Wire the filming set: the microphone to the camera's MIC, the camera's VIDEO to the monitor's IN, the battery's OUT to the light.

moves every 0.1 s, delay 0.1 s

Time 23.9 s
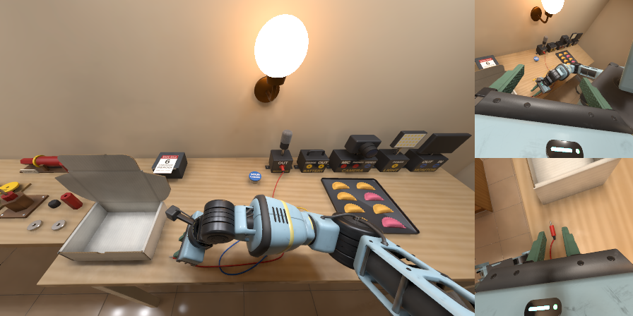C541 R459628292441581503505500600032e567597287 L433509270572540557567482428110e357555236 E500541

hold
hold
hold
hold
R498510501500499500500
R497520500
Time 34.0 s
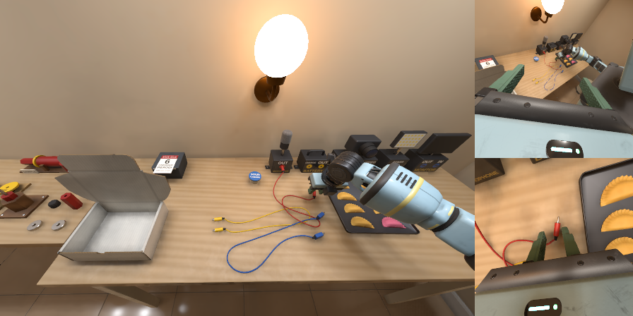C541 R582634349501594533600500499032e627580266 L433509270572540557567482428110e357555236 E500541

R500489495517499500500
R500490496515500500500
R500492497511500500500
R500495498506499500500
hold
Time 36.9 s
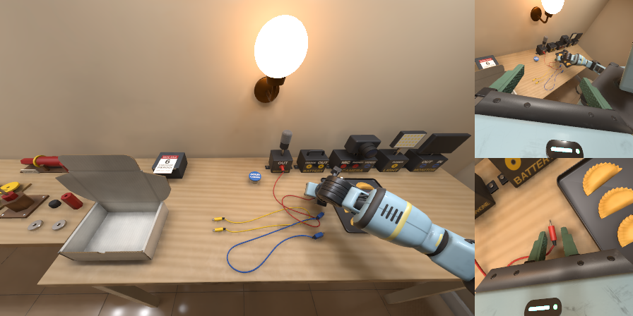C541 R584641350520582553593500464014e624589263 L433509270572540557567482428110e357556237 E500541

hold
hold
hold
R501494500
R503482501500499500500
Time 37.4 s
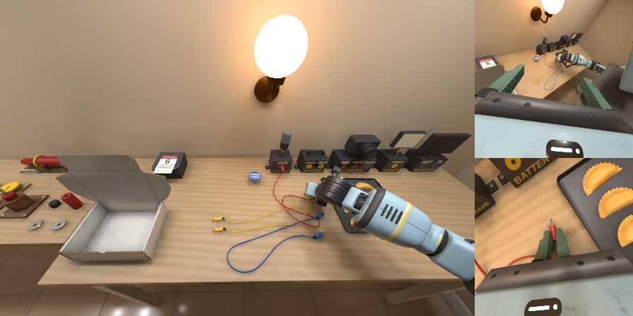C541 R584640350520582553594500465011e624588263 L433509270572540557567482428110e357556236 E500541

R512470504500498500500
R524464506500496500500
R535466508500493500500e522472489
R544474508500491500500e524472484
R550485508500490500500e522476480
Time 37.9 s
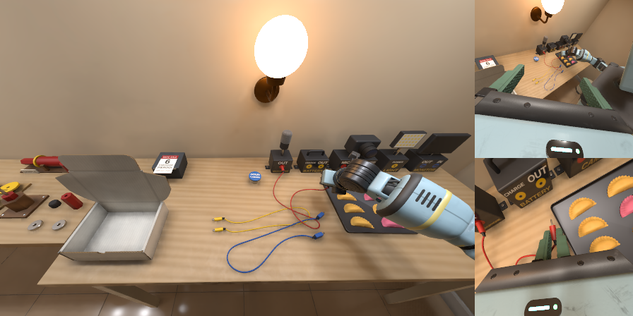C541 R598623353515582555597500474011e633577258 L433509270572540557567482428110e357555236 E500541

R552495507500489500500
R553499508500489500500
R552504510500490500500
R551505513500491500500
R547508515500492500500
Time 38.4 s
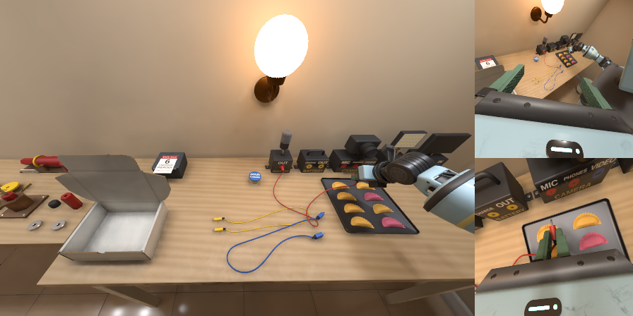C541 R627623358503582556600501493011e639570252 L433509270572540557567482428110e357555236 E500541

R539508515500494499500
R527507512500496499500
R516504508
R506502503
hold
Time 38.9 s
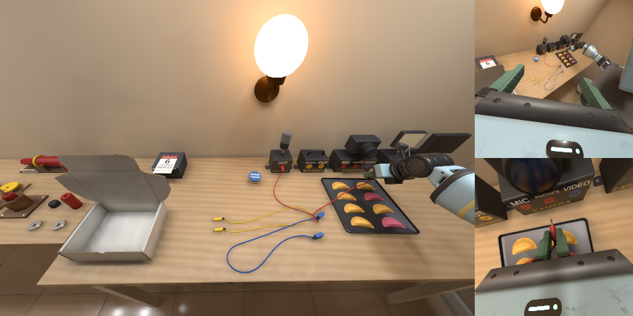C541 R640626363500582557600500499011e637572256 L433509270572540557567482428110e357555236 E500541

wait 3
R500500500
hold
hold
R492503504
R483506508500499500500
R476508511
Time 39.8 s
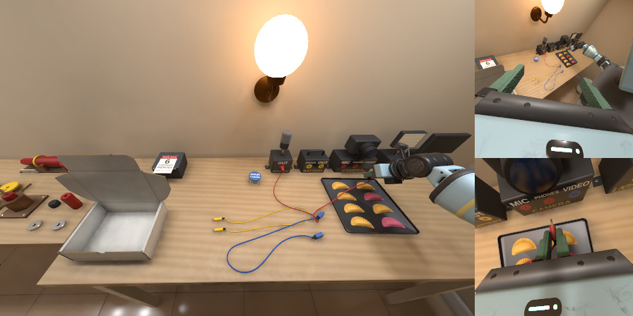C541 R638627365500582557600500500011e635573257 L433509270572540557567482428110e357555236 E500541

R474508512
R478507512501499500500
R486505511
R493503510
R496502509
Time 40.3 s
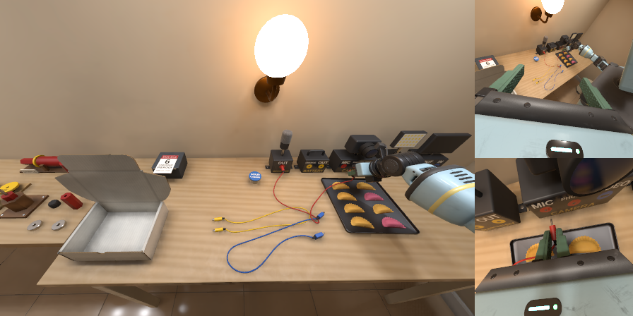C541 R627631371499582557600500501011e631576263 L433509270572540557567482428110e357555236 E500541

R499500506
R500500503
hold
hold
hold
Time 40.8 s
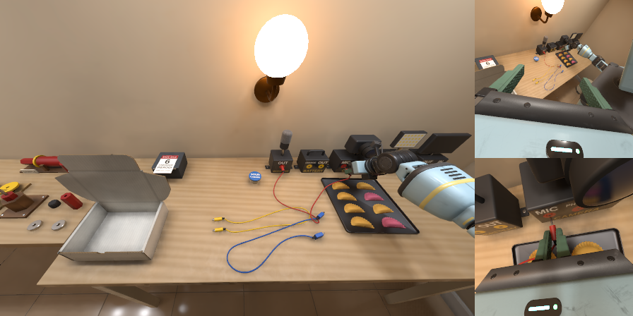C541 R627631373499582557600500501011e629577265 L433509270572540557567482428110e357555236 E500541

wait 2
R499500503
R499500507
R499500509
R499500508e495497509
R500500505
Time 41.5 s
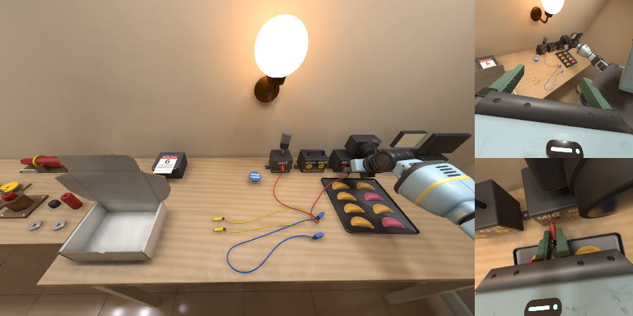C541 R626631376499582557600500501011e627576268 L433509270572540557567482428110e357555236 E500541

hold
R500500502500500500500
hold
hold
R500500505
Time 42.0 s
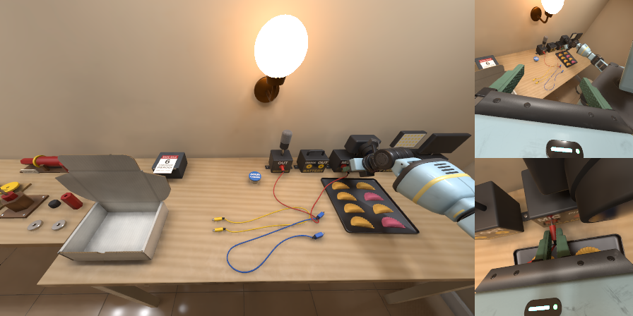C541 R626631376499582557600500501011e627576269 L433509270572540557567482428110e357555236 E500541

R500500508
R500500510
R500501511
hold
R500501507
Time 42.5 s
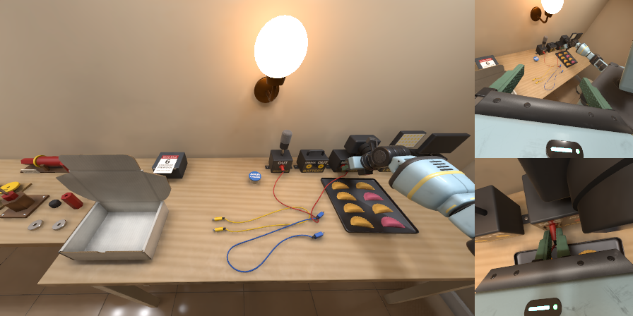C541 R626631379499583556600500501011e624576272 L433509270572540557567482428110e357555237 E500541

hold
hold
R500501508
R500501509
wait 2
R500500503
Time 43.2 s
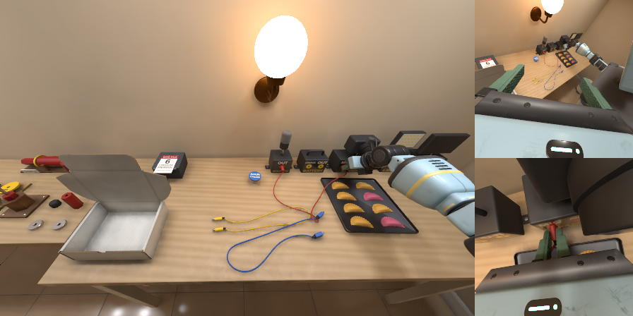C541 R626631379499583555600500502011e624576273 L433509270572540557567482428110e357555237 E500541

R500500497
R500500496
hold
hold
hold
